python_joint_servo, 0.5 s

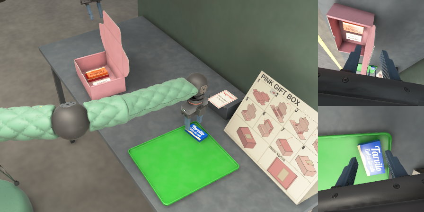R joints 103 35 -118 50 -69 80 -93, 1028 -471 51, 0 -1 -100, 97 24 0, 57. L joints 101 48 -86 85 119 -83 -50, 873 247 248, 1 -50 -86, 100 2 0, 40. Torso joints 503. Base. Camera 438 -1348 1077, 33 67 -66, 90 -45 -1
right.servo_j([1.790, 0.616, -2.062, 0.877, -1.206, 1.405, -1.626])
right.gripper.move(0.057)
left.servo_j([1.756, 0.843, -1.499, 1.487, 2.079, -1.442, -0.874])
left.gripper.move(0.040)
torso.move(0.503)
base.move(0.000, 0.000, 0.000)

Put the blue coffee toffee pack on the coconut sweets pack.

right.servo_j([1.756, 0.618, -2.057, 0.880, -1.215, 1.371, -1.619])
right.gripper.move(0.054)
left.servo_j([1.756, 0.843, -1.499, 1.488, 2.079, -1.441, -0.874])
